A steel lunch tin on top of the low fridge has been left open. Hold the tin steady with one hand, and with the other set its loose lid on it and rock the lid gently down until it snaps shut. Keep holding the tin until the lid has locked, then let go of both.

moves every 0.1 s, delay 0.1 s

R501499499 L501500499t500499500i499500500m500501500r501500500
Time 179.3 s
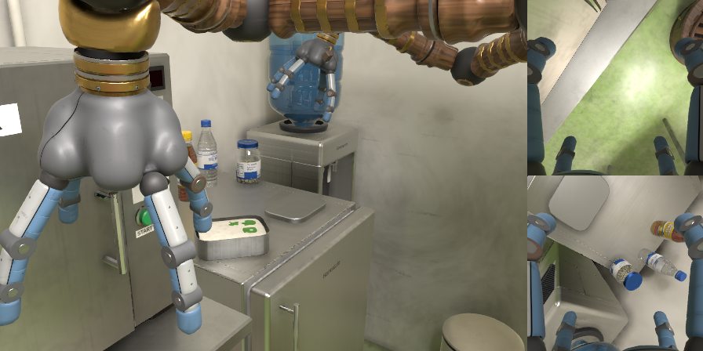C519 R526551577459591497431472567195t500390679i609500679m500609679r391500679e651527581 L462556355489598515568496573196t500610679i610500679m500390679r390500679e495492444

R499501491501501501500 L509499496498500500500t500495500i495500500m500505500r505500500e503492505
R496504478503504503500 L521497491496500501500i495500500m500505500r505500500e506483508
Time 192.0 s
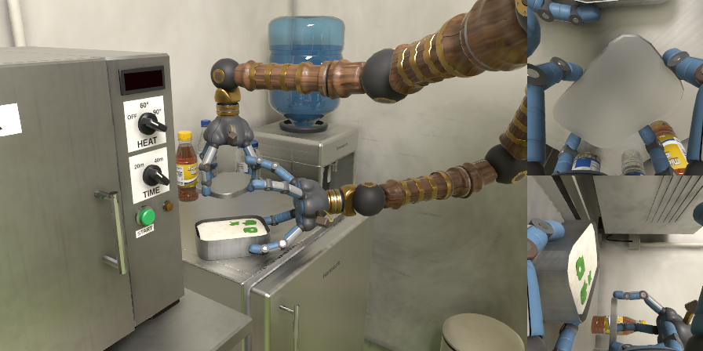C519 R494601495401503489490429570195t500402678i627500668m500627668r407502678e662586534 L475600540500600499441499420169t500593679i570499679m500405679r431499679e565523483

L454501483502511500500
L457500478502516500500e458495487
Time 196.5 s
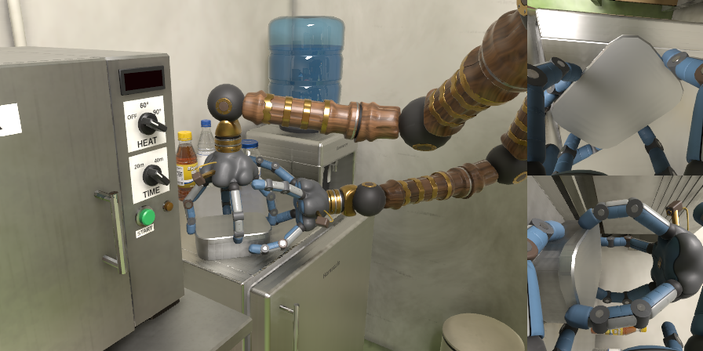C519 R494601495401503489490429570195t500402679i627500668m500627668r407502678e662586533 L482610493502600501403502477169t500592678i570498678m500404679r431497678e582546474

L501510499499500502500
L502510499499500503500
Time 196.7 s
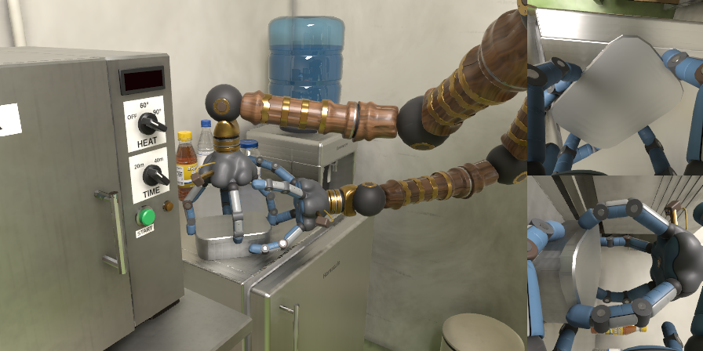C519 R494601495401503489490429570195t500402679i627500668m500627668r407502678e662586533 L482610493502600501403502477169t500592678i570498678m501404679r431497678e582546474

L502511499500501503500
L501511498500501501500
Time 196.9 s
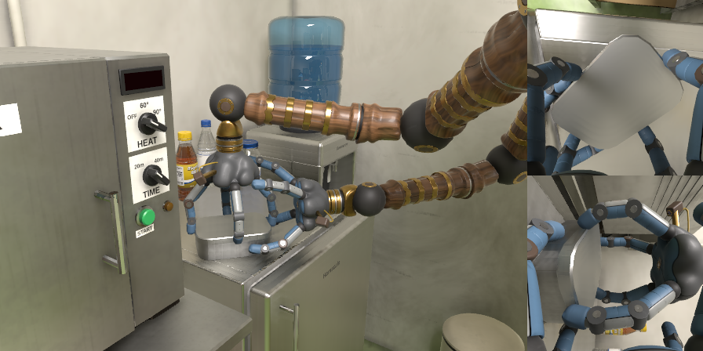C519 R494601495401503489490429570195t500402679i627500668m500627668r407502678e662586533 L482610493500600500403499477169t500593678i570498678m501404679r431498678e584547474

L500512498500500499500
L500512498500500498500
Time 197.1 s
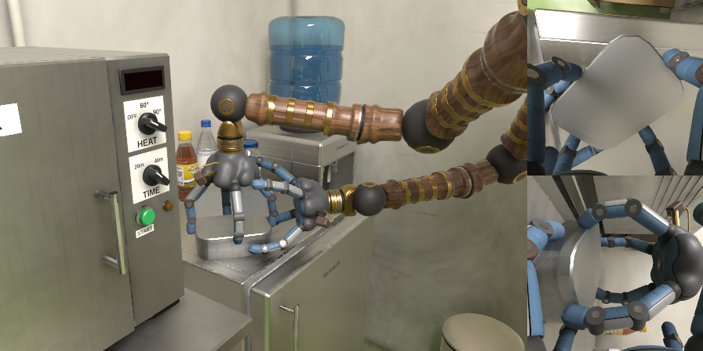C519 R494601495401503489490429570195t500402679i627500668m500627668r407502678e662586533 L482610493500600500403500477169t500593678i570498678m500404679r431498678e584547474

L500512498
hold
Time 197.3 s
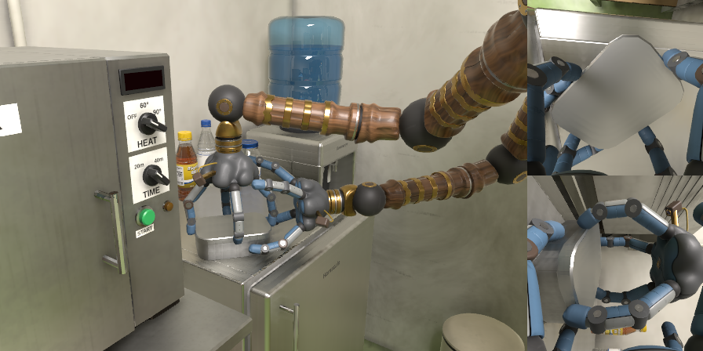C519 R494601495401503489490429570195t500402679i627500668m500627668r407502678e662586533 L482610493501600500403501477169t500593678i570498678m501404679r431498678e583547474

L501512498500501500500
L501509498
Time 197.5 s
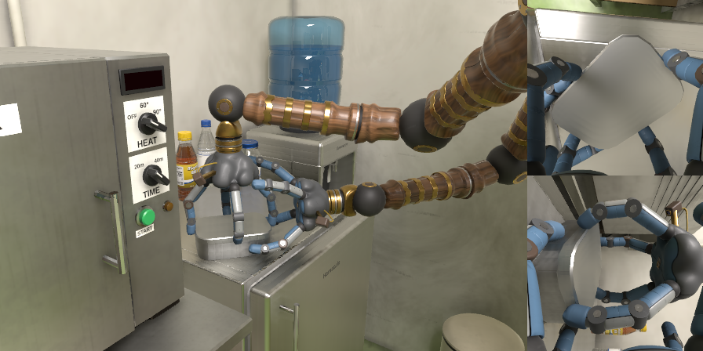C519 R494601495401503489490429570195t500402679i627500668m500627668r407502678e662586533 L482610493501600500403501477169t500593678i570498678m501404679r431498678e583547474

L500505498
L500502499500500500500e500498502
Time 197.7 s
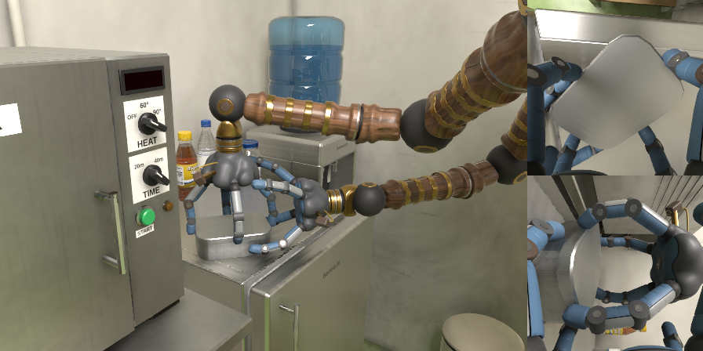C519 R494601495401503489490429570195t500402679i627500668m500627668r407502678e662586533 L482610493500600500403500477169t500593678i570498678m500404679r431498678e583547474

L501498498
L501496498
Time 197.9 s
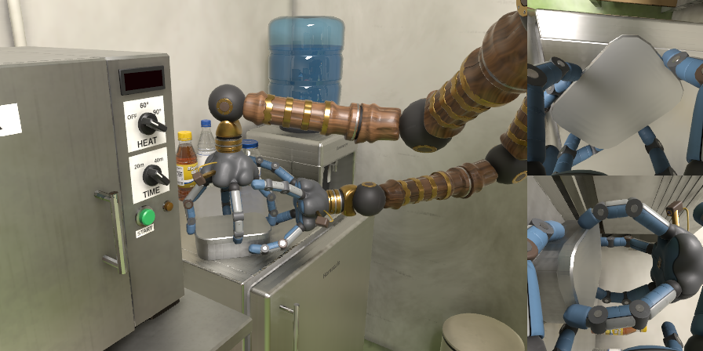C519 R494601495401503489490429570195t500402679i627500668m500627668r407502678e662586534 L482610493501600500403501477169t500593678i570498678m501404679r431498678e584547474

L500495498
L501494499
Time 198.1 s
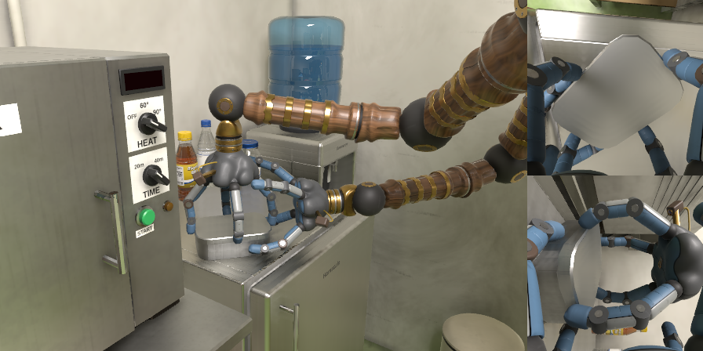C519 R493601496401504489490430570195t500402679i627500668m500627668r407502678e662585535 L482610493501600500403501477169t500593678i570498678m500404679r431498678e584547475

hold
L501496499
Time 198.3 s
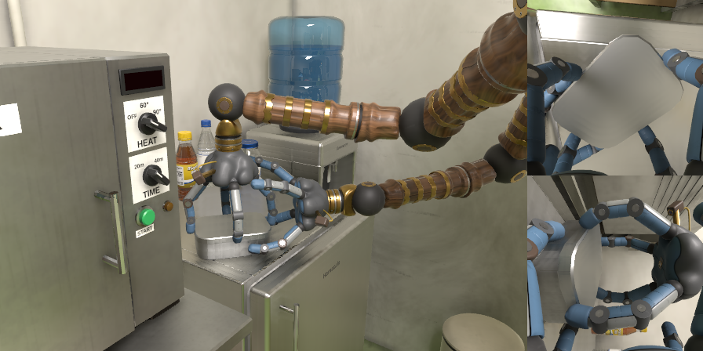C519 R493601495401504489490430570195t500403679i627500668m500627668r408503678e662585534 L481609493500600500403500477169t500593678i570498678m500404679r431498678e584547475

hold
Rt500503501i506500497m500506497r504497501 L500498498t500478502i471501495m500532502r528502495
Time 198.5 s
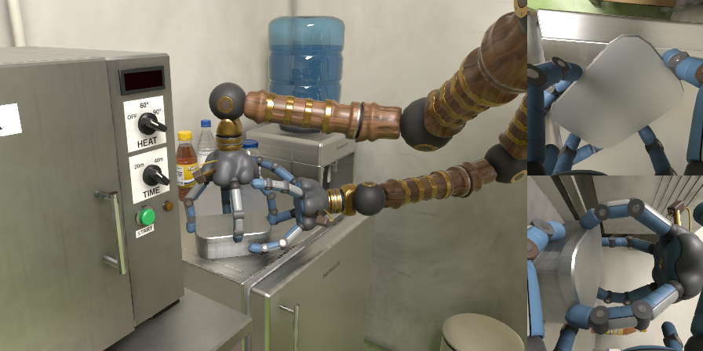C519 R494601495401503489490430570195t500403679i627500668m500627668r408503678e662585534 L482609493500600500403500477169t500593678i570498678m500404679r431498678e584547475

Rt500501500i502500499m500502499r501499500 L500500498t500492501i490500499m500511502r510501499
Rt500499500i499500500m500499500r499500500 L500501498t500501500i501500500m500499500r499500500
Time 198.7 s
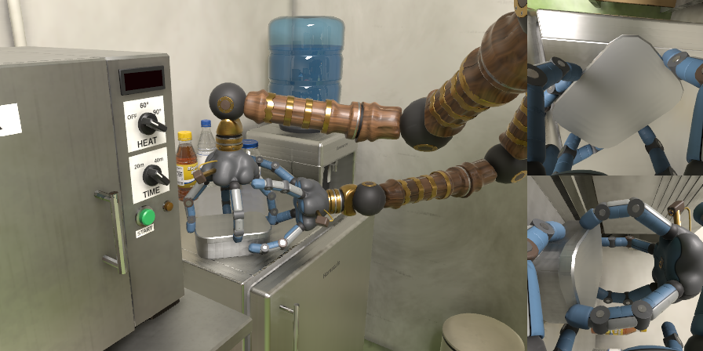C519 R494601495401503489490430570195t500403679i628500667m500628667r408503678e662585534 L482609493500600500403500477169t500593678i570498678m500404679r431498678e584547474

Rt500499500i498500501m500498501r499500500 Lt500501500i501500500
Rt500498500i500500501m500500501r498500500 L501499499t500501500i502500500m500498500r499500500
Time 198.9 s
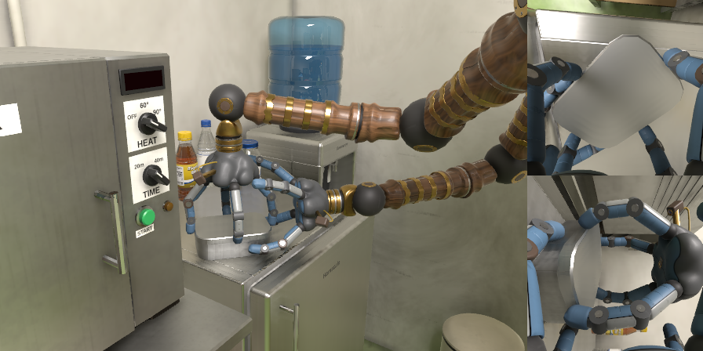C519 R493601495401503489490430570195t500402678i629500667m500629667r407503678e662586534 L482610493500600500403500477172t500594678i571498679m500403679r430498678e584547474

Rt500498501i503500500m500503500r498500500 Lt500502500i502500500m500498500r499500500
R502500499t500495501i500500502m500500502r493499500 L501498499t500503500i507500500m500495500r493500500
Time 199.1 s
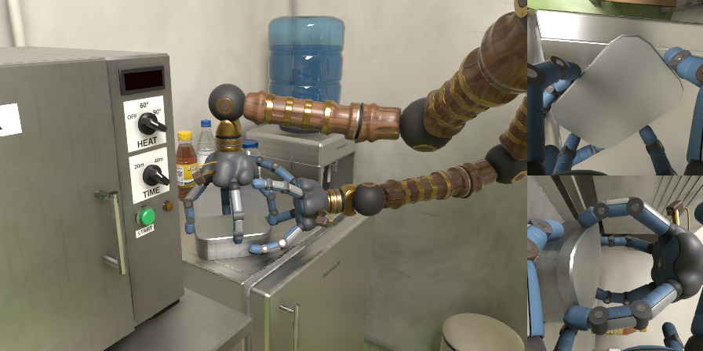C519 R494601495401503489490429570195t500401678i628500667m500628667r406503678e662586534 L482609493500600500403500477174t500596678i572498679m500402679r428498678e584547474

R509499500t500493501i490500507m500490507r489498501 L500491498t500505500i518501500m500490500r480501500
R517497501t500493500i485500509m500485509r486498500 L500483498t500509500i525501500m500490500r473501500
